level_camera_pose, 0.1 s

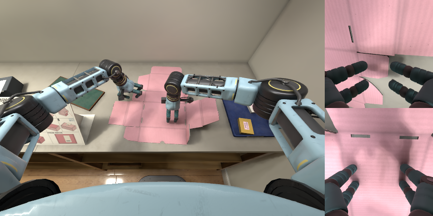R 48 589 343, 0 100 0, -2 0 -100, 79, tips 18 -48 131, 19 47 131, -19 49 131, -19 -49 131. L -158 580 447, 25 96 12, -97 24 8, 34, tips 18 25 109, 19 -25 110, -19 -25 109, -19 25 110. Base. Head 0 58. Camera 606, 0 85 53, 100 0 0
R512647336500600500498500400079t500500500i500500500m500500500r500500500 L461645362525596512403524508034t500500500i500500500m500500500r500500500 B500500500 E500500

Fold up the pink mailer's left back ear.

R512651336500600500498500400080t500499500i500501502m500491501r500502500
